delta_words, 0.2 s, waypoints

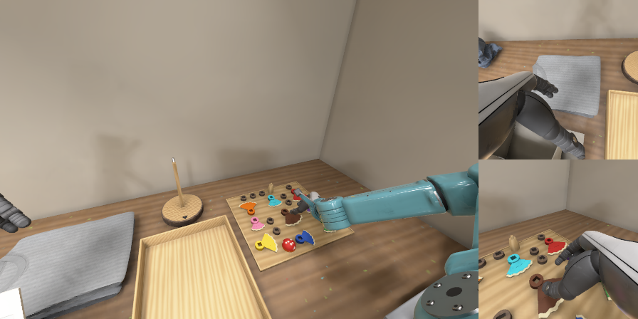R 212 469 500, -44 79 44, 68 -3 73, 24, tips 15 20 124, 15 74 126, 7 44 74. L -389 246 227, 50 86 -2, 78 -47 -41, 96, tips 15 12 123, 21 -106 124, 4 -106 125. Base. Head -36 28. Camera 530, 0 47 88, 100 0 0

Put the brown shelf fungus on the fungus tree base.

R left 24 down 34 away 19 ccw 8 close 5t500505501i500494500m500500500 L down 1 away 1 cw 1 B500500500 E502501
